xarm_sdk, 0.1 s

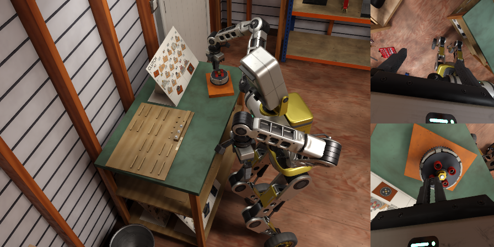R 111 -618 130, -1 2 -100, -42 91 2, 11. L 283 287 466, 0 0 -100, 0 -100 0, 110. Base. Camera 550 981 1527, -9 -66 -75, -97 24 -10
right.set_servo_cartesian([110.8, -618.3, 130.0, 178.6, 0.2, -155.4])
right.set_gripper_position(85)
left.set_servo_cartesian([282.8, 286.9, 466.2, -179.9, 0.0, 0.0])
left.set_gripper_position(850)
base.move(0.0, 0.0, 0.0)

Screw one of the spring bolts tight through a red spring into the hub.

right.set_servo_cartesian([111.5, -617.6, 130.0, 178.5, -0.5, -183.9])
right.set_gripper_position(54)
left.set_servo_cartesian([283.0, 287.0, 466.2, -179.9, 0.0, 0.0])
